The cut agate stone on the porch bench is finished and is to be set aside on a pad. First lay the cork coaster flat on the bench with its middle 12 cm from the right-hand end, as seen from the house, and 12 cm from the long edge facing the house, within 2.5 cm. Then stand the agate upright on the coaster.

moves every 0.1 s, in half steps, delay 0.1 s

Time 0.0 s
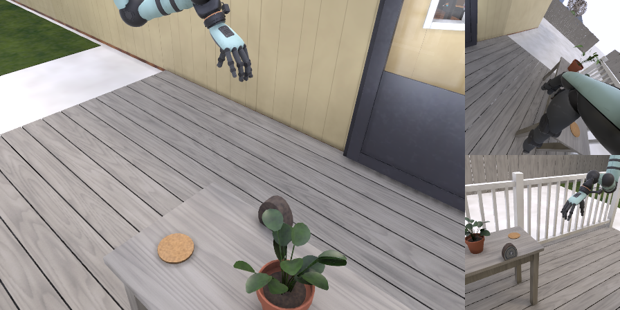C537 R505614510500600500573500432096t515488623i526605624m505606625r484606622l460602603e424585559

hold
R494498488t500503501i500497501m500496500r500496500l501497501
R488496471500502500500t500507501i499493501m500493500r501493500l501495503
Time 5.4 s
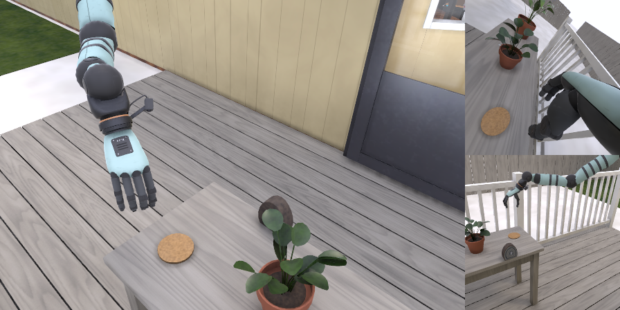C537 R455632392500600499546499411062t515508624i524586626m505585625r486586622l464586610e413586493

R500538500e500540500
R500540500e500540500
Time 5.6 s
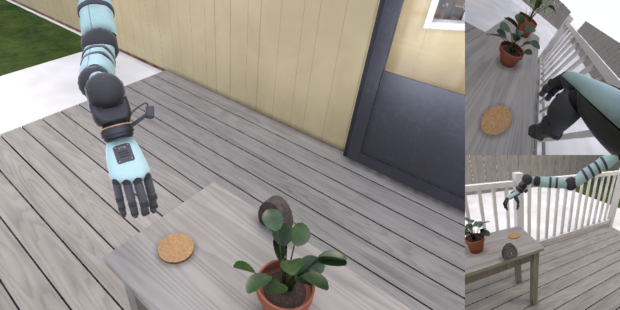C537 R455636392500600499546499411062t515508624i524586626m505585625r486586622l464586610e413591493

R500540500e500540500
R500538500e500540500
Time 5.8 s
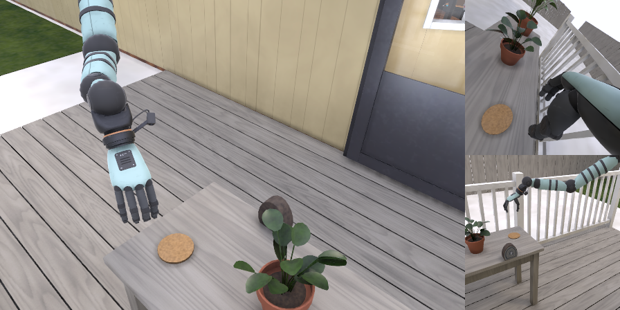C537 R455640392500600499546499411062t515508624i524586626m505585625r486586622l464586610e413595493

R500540500e500540500
R500538500e500540500
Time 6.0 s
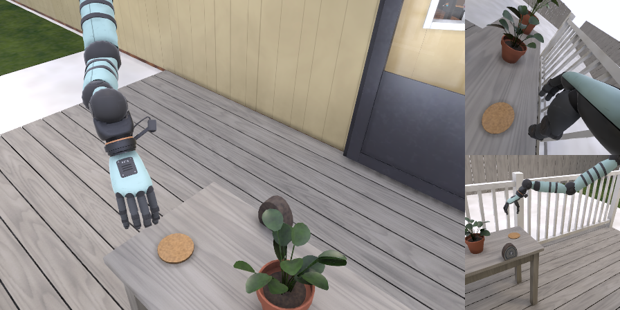C537 R455645393500600499546499411062t515508624i524586626m505585625r486586622l464586610e413600493

R500540500e500540500
R500540500e500540500
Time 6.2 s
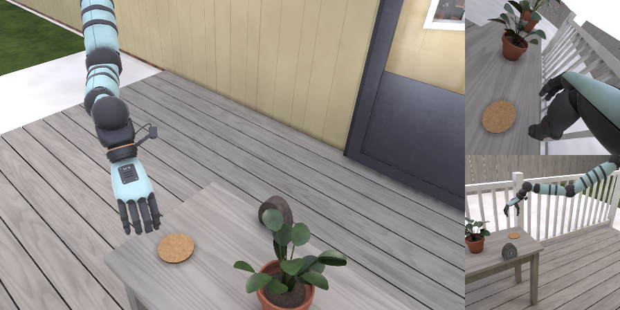C537 R455649392500600499546499411062t515508624i524586626m505585625r486586622l464586610e413604493

R500538500e500540500
R500540500e500540500
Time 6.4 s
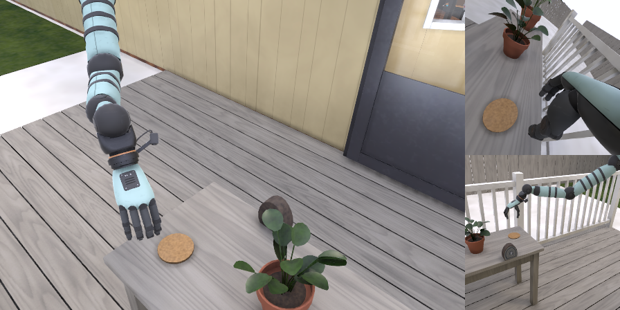C537 R455654392500600499546499411062t515508624i524586626m505585625r486586622l464586610e413609493

R500542500e500540500
R500540500e500540500
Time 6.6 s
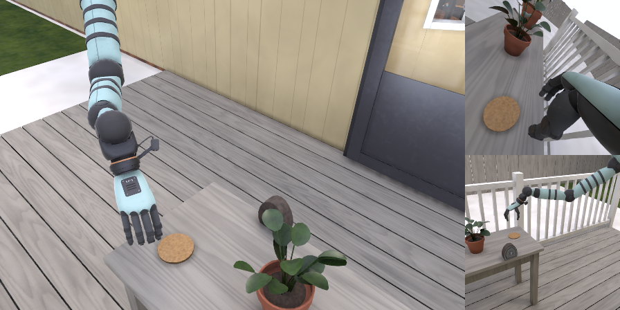C537 R455658392500600499546499411062t515508624i524586626m505585625r486586622l464586610e413613493

R500540500e500540500
R500540500e500540500
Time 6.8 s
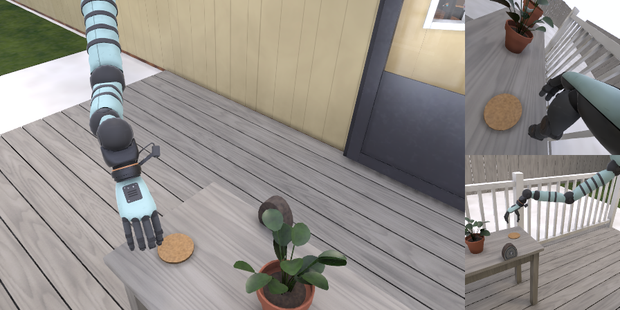C537 R455663392500600499546499411062t515508624i524586626m505585625r486586622l464586610e413617493

R500538500e500540500
R500534500e500540500
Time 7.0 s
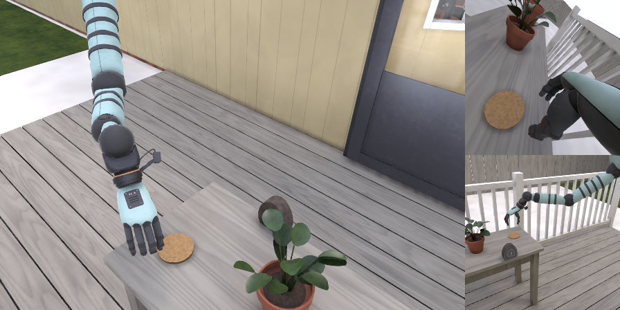C537 R455667392500600499546499411062t515508624i524586626m505585625r486586622l464586610e413622493

R500528500e500538498
R500520500e500526498
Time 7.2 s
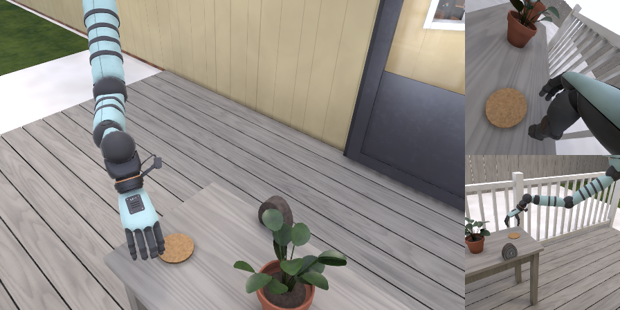C537 R455671393500600499546499411062t515508624i524586626m505585625r486586622l464586610e413626493

R500510500e500512500
R500504500e500504500
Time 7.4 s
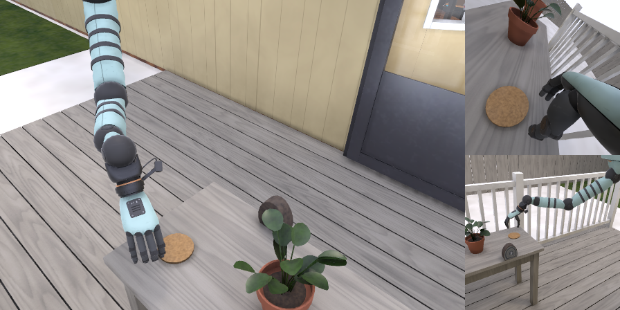C537 R455674393500600499546499411062t515508624i524586626m505585625r486586622l464586610e413630493

hold
hold
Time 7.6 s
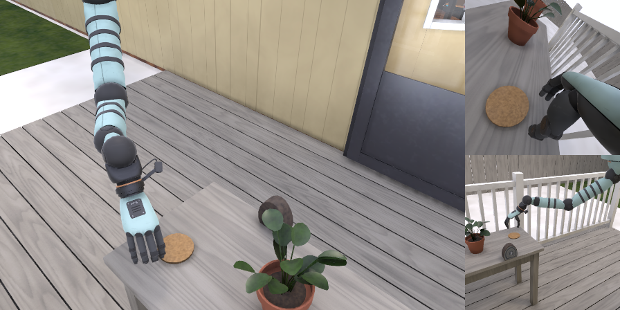C537 R455674392500600499546499411062t515508624i524586626m505585625r486586622l464586610e413630493

R500516498
R501532494
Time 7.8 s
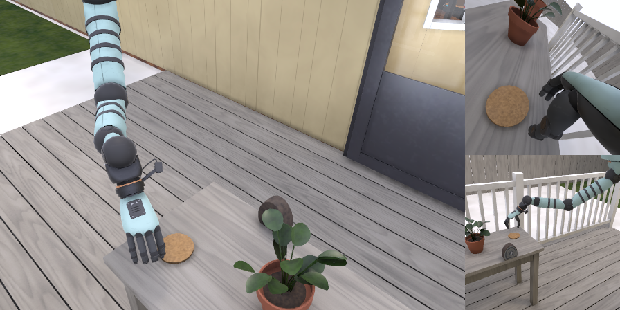C537 R455674392500600499546499411062t515508624i524586626m505585625r486586622l464586610e413630493

R501540494
R501542494
